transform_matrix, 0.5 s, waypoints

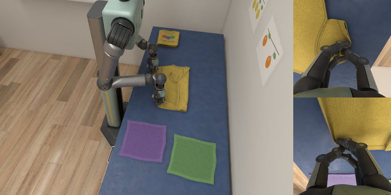R 295 -175 817, -3 -1 -100, 100 1 -3, 0, tips 0 -1 142, 23 -4 142, 0 14 149, -23 -4 141. L 203 149 799, 1 -2 -100, -100 0 -1, 0, tips 0 6 145, 23 10 142, 0 -12 147, -23 5 142. Base. Camera 380 -1188 2071, -11 63 -77, 99 17 0
right matrix: -0.005 1.000 -0.027 0.295 1.000 0.005 -0.006 -0.175 -0.006 -0.027 -1.000 0.817; gripper: 0.000; thumb: 0.000 -0.001 0.142; index: 0.023 -0.004 0.142; middle: 0.000 0.014 0.149; ring: -0.023 -0.004 0.141
left matrix: -0.002 -1.000 0.007 0.203 -1.000 0.001 -0.016 0.149 0.016 -0.007 -1.000 0.799; gripper: 0.000; thumb: 0.000 0.006 0.145; index: 0.023 0.010 0.142; middle: 0.000 -0.012 0.147; ring: -0.023 0.005 0.142
base: 0.000 0.000 0.000

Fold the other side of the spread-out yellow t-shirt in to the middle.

right matrix: -0.006 1.000 -0.028 0.295 1.000 0.005 -0.006 -0.175 -0.006 -0.028 -1.000 0.817; thumb: 0.000 0.013 0.133; index: 0.023 -0.005 0.141; middle: 0.000 -0.007 0.140
left matrix: -0.001 -1.000 0.005 0.204 -1.000 0.001 -0.007 0.152 0.007 -0.005 -1.000 0.807; thumb: 0.000 -0.014 0.132; index: 0.023 0.012 0.141; middle: 0.000 0.005 0.141; ring: -0.023 0.007 0.141
